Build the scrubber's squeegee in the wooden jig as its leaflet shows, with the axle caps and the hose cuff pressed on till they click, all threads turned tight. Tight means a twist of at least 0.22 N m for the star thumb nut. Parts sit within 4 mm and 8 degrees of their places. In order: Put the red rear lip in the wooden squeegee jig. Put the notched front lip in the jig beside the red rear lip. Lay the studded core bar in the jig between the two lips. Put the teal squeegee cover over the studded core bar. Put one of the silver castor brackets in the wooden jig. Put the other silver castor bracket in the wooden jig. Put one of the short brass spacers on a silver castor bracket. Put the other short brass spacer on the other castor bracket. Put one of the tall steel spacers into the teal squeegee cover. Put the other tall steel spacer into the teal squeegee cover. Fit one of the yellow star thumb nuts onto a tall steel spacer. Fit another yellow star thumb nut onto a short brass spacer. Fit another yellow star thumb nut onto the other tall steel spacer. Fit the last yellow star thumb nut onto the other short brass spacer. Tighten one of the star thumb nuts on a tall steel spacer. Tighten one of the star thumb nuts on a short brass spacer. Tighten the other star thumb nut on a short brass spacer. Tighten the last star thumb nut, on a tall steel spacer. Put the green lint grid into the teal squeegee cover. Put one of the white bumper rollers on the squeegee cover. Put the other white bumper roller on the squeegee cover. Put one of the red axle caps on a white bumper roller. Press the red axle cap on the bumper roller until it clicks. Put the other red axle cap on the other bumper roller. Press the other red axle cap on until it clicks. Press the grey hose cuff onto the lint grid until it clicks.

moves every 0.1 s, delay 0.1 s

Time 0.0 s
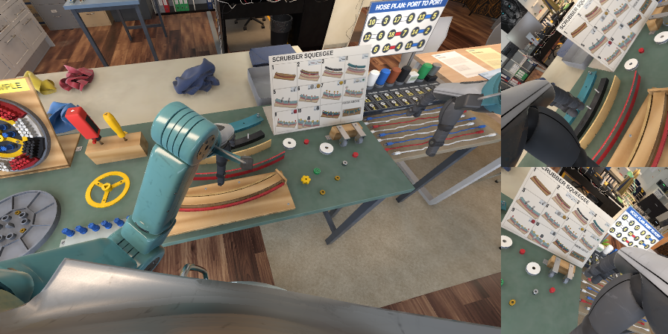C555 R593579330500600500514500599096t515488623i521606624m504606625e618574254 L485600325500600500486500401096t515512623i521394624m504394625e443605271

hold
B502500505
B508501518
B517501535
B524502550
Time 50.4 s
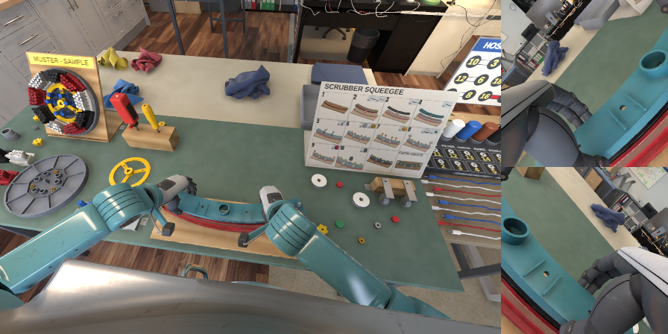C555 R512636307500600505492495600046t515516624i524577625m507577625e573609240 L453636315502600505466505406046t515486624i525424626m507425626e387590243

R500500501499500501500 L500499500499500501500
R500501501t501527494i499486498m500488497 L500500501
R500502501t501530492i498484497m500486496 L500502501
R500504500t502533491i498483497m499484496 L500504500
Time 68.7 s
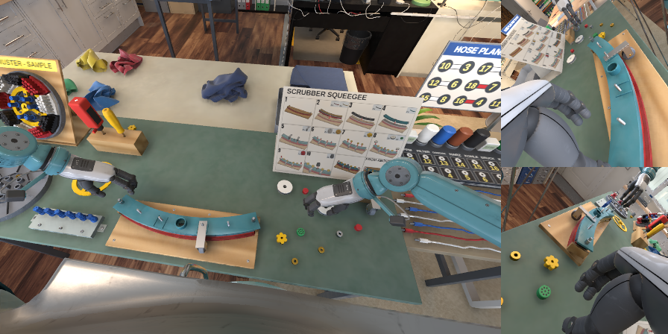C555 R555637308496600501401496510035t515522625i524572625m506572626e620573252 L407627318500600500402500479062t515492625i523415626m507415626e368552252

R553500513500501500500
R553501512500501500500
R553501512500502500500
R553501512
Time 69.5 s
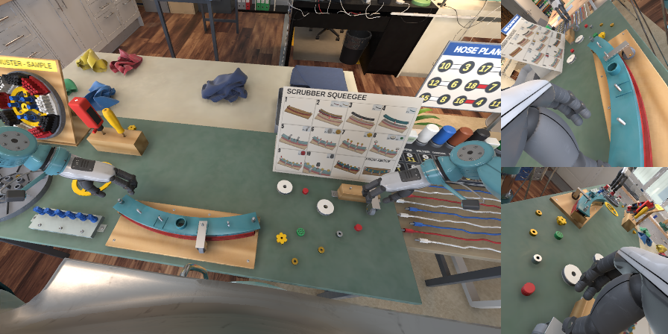C555 R597637318494600501401494514035t515522625i524572625m506572626e622569251 L407627318500600500402500479062t515492625i523415626m507415626e368552252

hold
R500500501
hold
R500502500
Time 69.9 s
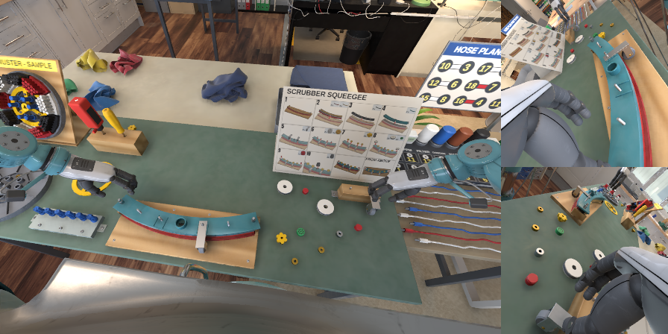C555 R599638319495600501401494514035t515522625i524572625m506572626e622569252 L407627318500600500402500479062t515492625i523415626m507415626e368552252

R500512499
R500522498
R500526498e493508506
R500524499
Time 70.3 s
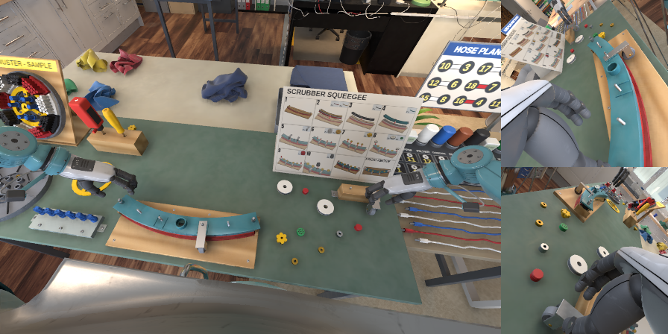C555 R599645318495600501401494514035t515522625i524572625m506572626e620572253 L407627318500600500402500479062t515492625i523415626m507415626e368552252

R500514500
R500506499
hold
Rt500504500i500497500m500497500
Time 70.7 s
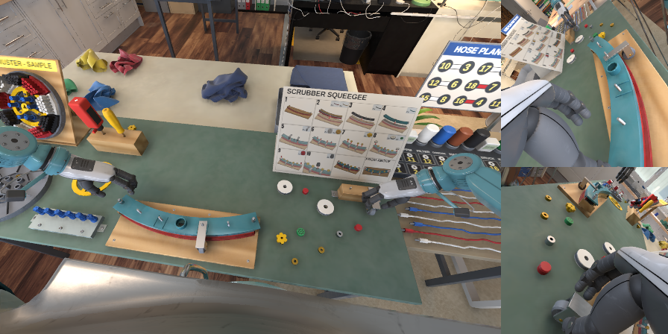C555 R599649318495600501401495514035t515522625i524572625m506572626e619573254 L407627318500600500402500479062t515492625i523415626m507415626e368552252

Rt500506500i500495500m500495500
Rt500506500i500495500m500495500
Rt500505500i500495500m500495500
Rt500501500i500499500m500499500
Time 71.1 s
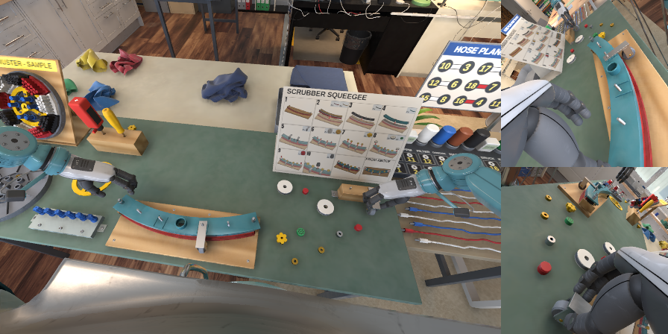C555 R599649318495600501401495514023t515528625i524566625m506566626e619573254 L407627318500600500402500479062t515492625i523415626m507415626e368552252

Rt501512497i499494499m500494498
Rt503527490i498487496m500487494
Rt505539481i497480492m499481490
Rt504535483i497482493m499482492
Rt503533485
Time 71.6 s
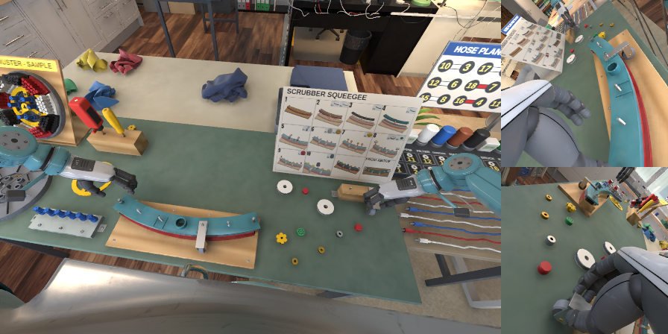C555 R599649318495600501401495514018t516532624i523564625m506564624e619573254 L407627318500600500402500479062t515492625i523415626m507415626e368552252

Rt503531486i498483494m500484493
Rt503528488i499484495m500485494
Rt502524490i499487496m499488495
R500497500t501519493i499490497m499490496
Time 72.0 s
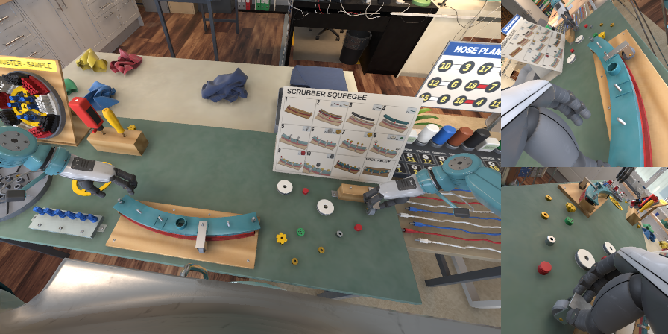C555 R599649318495600501401495514018t516532624i524565625m507564625e619573254 L407627318500600500402500479062t515492625i523415626m507415626e368552252

R499485500t501516495i499492498m499492497
R496472500t501515496
R485464497t501514496
R471464493
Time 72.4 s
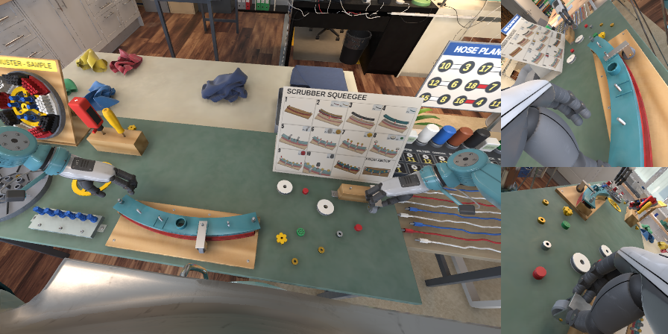C555 R597641318495600501401495514019t515530624i524564625m506564625e623569251 L407627318500600500402500479062t515492625i523415626m507415626e368552252

R460472490499501500500i499493498m500493497
R454480488499502500500t501516495
R451487488500502501500
R450490488500502501500t501518494i499491497m500491497e501499499
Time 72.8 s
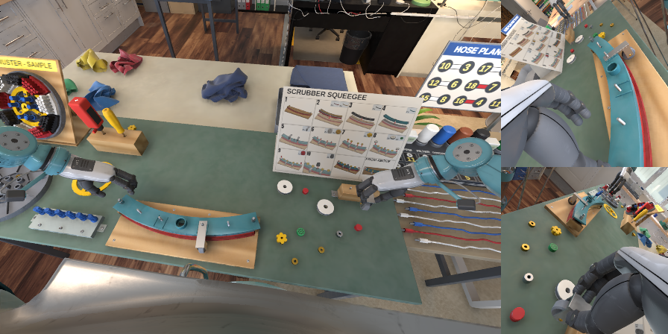C555 R580630313496600501401496516019t515530624i524564625m506564625e626566247 L407627318500600500402500479062t515492625i523415626m507415626e368552252

R449493488500502501500e498501503
R449494488500502501500t501519493e496504506
R449495487
R450494487500501501500t502518494
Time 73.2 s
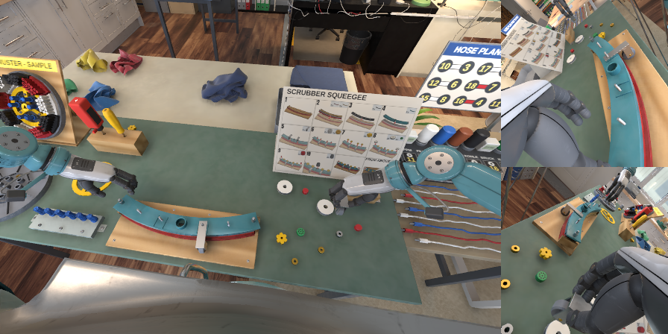C555 R558627308495600501402495518019t515531624i524564625m507565625e624568250 L407627318500600500402500479062t515492625i523415626m507415626e368552252

R449494488500502501500t502519494m499490496
R449494488500502500500t503521493i498490497m499489495
R449494488
R450494488500502500500
